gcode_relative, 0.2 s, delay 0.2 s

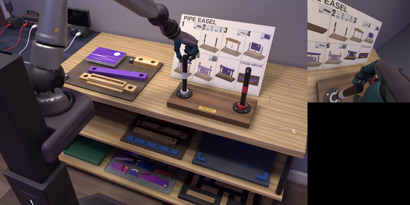R 504 -296 212, 0 1 -100, 69 -72 0, 19, tips 9 30 123, 25 62 125, 5 65 125, -10 43 56, -22 42 51. Base. Camera -499 -653 847, 69 35 -63, 42 -91 -4

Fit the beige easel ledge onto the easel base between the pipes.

G91 G1 X0.0 Y0.0 Z0.0 A0.0 B0.0 C0.0 S31.6
M100 (index) -0.6 -0.3 1.0
M100 (middle) 0.6 -1.0 0.0
M100 (ring) 0.1 -1.4 0.7
M100 (little) 0.4 -0.9 1.6
